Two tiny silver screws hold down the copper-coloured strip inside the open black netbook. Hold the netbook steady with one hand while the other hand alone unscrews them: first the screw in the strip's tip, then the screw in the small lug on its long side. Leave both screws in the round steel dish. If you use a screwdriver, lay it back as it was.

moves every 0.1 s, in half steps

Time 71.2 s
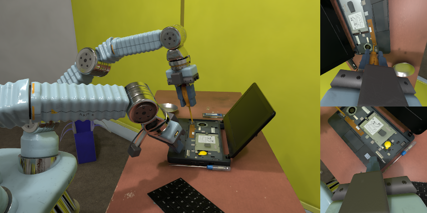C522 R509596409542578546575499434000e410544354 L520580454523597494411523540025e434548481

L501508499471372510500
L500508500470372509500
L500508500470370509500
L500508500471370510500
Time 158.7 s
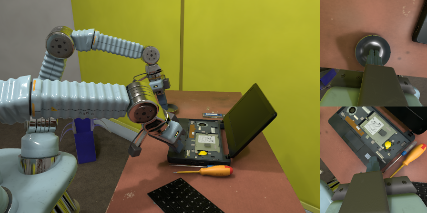C522 R509596409541579547575500434000e409542357 L499601494525597497486500401003e408529480

hold
hold
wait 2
L500498500500498500510
L500498500500498500509
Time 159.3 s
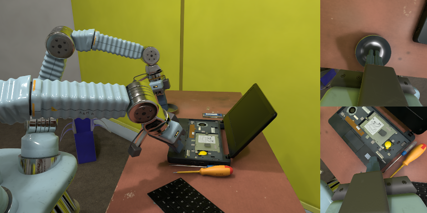C522 R509596409541579546575500434000e409542357 L499601495525597497486500401005e408529480

L499498499500500500500
L497498500
hold
L499494501
L499486501
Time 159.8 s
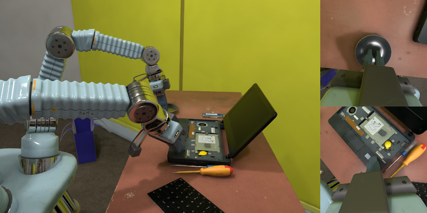C522 R509596409541579546575500434000e409542357 L499601495525597497486500401012e408529480

L500468500
L502452496
L511442479
L522442458
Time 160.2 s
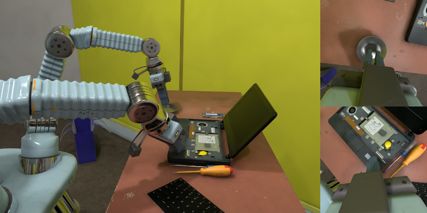C522 R509596409541579546575500434000e409542357 L501592492525597497486500401012e407529480

L538460429
L550480410
L560496396
L560498394
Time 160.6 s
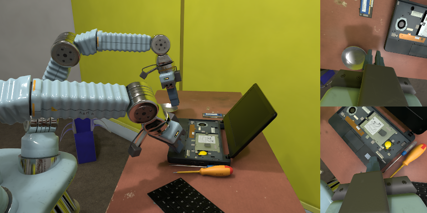C522 R509596409541579547575500434000e409542357 L511589475525597497486500401012e415534472

L560496394
L560496396
L558496401
L552502409
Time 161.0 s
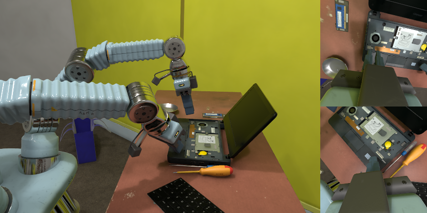C522 R509596409541579547575500434000e409542357 L523588454525597497486501401012e428547464

L540514431
L525526456
L512526481
L503518494
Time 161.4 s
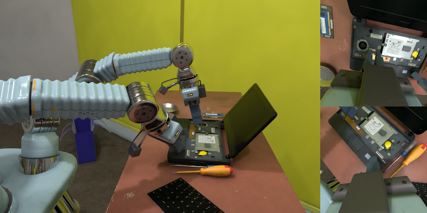C522 R509596409541579547575500434000e409542356 L528593446525597497486500401012e436557461

L499508501
hold
hold
hold
L499498501
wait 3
L497500503
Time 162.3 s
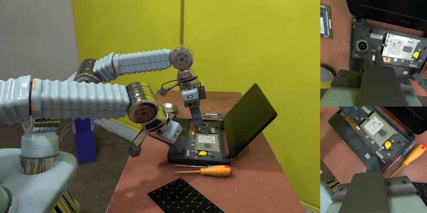C522 R509596409541579547575500434000e409542356 L527594446525597497486500401012e436556460

L497504503
L497510503501500501500
L496514501e499504490
L496514501e499504490
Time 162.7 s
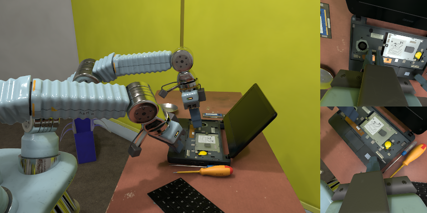C522 R509596409541579547575500434000e409542356 L527596446524597497486501401012e435556460

L496510501e500500492
L499506501
L499502501
hold
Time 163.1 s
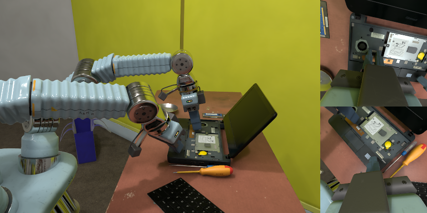C522 R509596409541579547575500434000e409542357 L527598447524597497486501401012e434555458

hold
L499500501499500501488
hold
L499500501
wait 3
L499498501
L499494501
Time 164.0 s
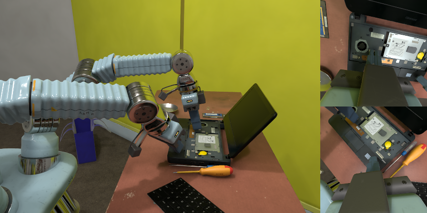C522 R509596409541579547575500434000e409542356 L527598446524597497486500401003e435555459

L499484501
L497472503
L492458512
L486448526
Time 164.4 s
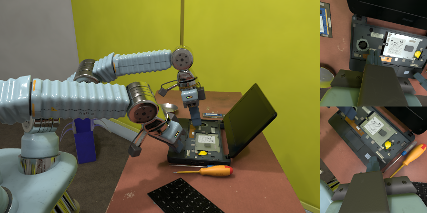C522 R509596409541579547575500434000e409542357 L526594447524597497486500401003e435556460

L472458558
L457476586
L446492604
L443498609e436434531
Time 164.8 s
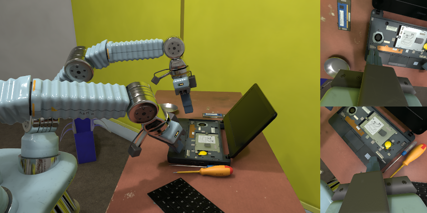C522 R509596409541579547575500434000e409542357 L519589462524597496486500401003e426544465

L441500614e443446539
L441498614e449454545
L444500611
L451506600
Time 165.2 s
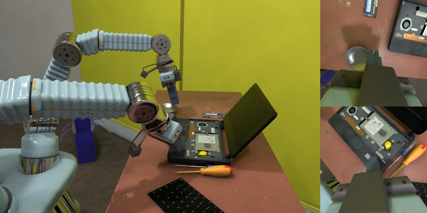C522 R509596409541579547575500434000e409542356 L508589484524597496486500401003e415533474

L463522572
L477536543
L489536518
L495524507
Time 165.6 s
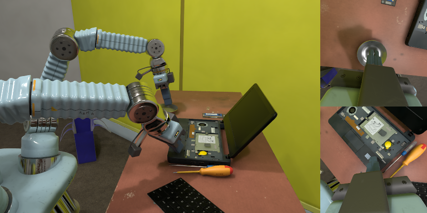C522 R509596409541579546575500434000e409542356 L503595494524597497486500401003e411531480

L499512501
hold
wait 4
L499496499
hold
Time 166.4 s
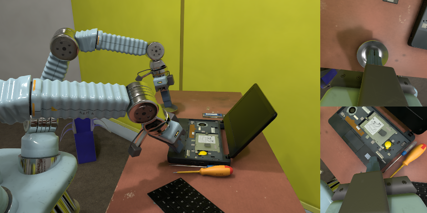C522 R509596409541579546575500434000e409542357 L503597494524597497486500401003e411531480

hold
hold
L499502499
L500506500
L499512501
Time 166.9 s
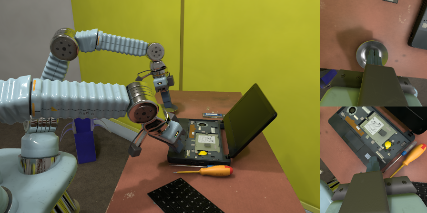C522 R509596409541579546575500434000e409542357 L503598494524597497486500401003e411531479

L499516501
L497514500
L499508499
L499504499
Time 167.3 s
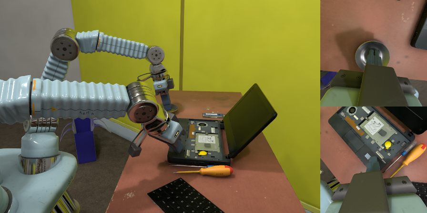C522 R509596409541579546575500434000e409542356 L503601494524597497486500401003e412531479

hold
L499500501
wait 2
L500498500500500500510
hold
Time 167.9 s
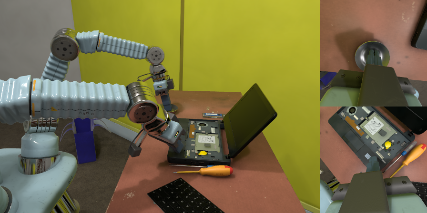C522 R509596409541579547575500434000e409542356 L503601494524597497486500401008e412531479

hold
L497498500
hold
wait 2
R497496500 L500494500
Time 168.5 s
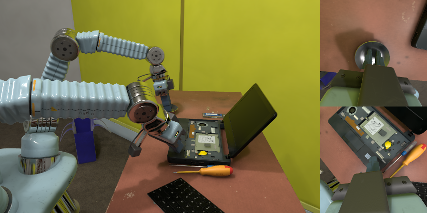C522 R509596409541579546575500434000e409542357 L503602494524597497486500401013e412531479

R496488498 L500488500
R494472497 L497476500
R489454494499500499512 L496462501501500499503
R479442486 L494442500500500497500e490494498
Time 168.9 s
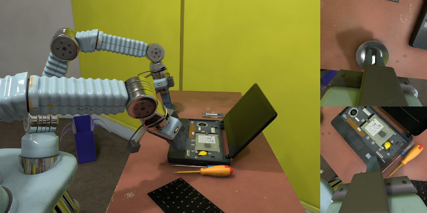C522 R508592408541579546575500434003e408541357 L503598494524597497486500401016e411531480

R468434480500500500531 L490424501499500496517e483490502
R457428471 L477412502499500490500
R446424465500500500525 L463408504499500484521
R445430467 L455408504498500480500
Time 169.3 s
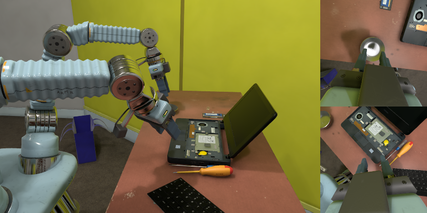C522 R501578403541579546575500434048e399536355 L499582494530595496486501401047e402526482

R452440471500500500508 L455416504497500481510
R467456479 L466438504498500486500
R477470486 L477460505498500491500
R489486494 L489480502499500496500
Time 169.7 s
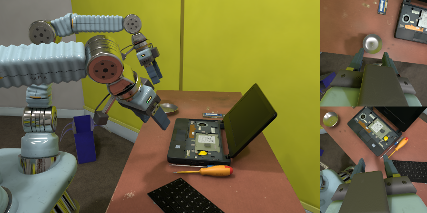C522 R493569398541579546575500434056e391533355 L493569495540592495486500401057e390523490

hold
hold
hold
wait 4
L496496501
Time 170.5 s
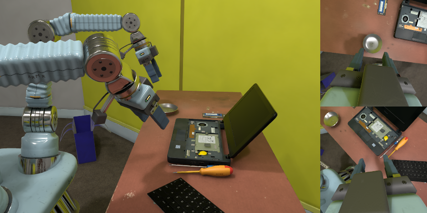C522 R493569398541579546575500434056e391532355 L492569495540591495486500401057e389522491

hold
hold
hold
hold
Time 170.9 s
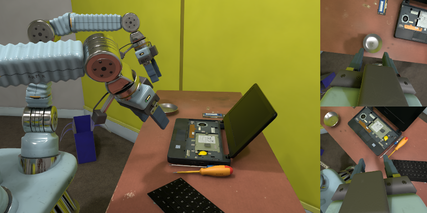C522 R493569398541579546575500434056e391532355 L492569495540591494486500401057e389522491

hold
hold
hold
hold
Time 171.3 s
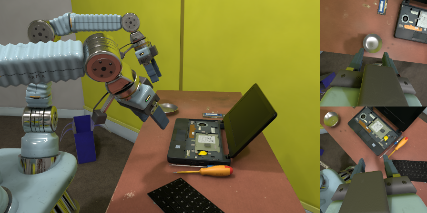C522 R493569398541579546575500434056e391532355 L492569495540591494486500401057e389522491

hold
hold
hold
hold
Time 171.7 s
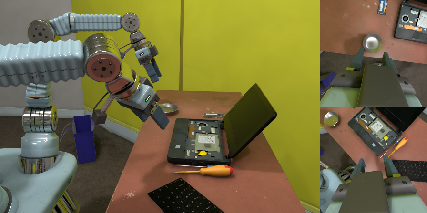C522 R493569398541579546575500434056e391532355 L492569495540591495486500401057e389522491

done
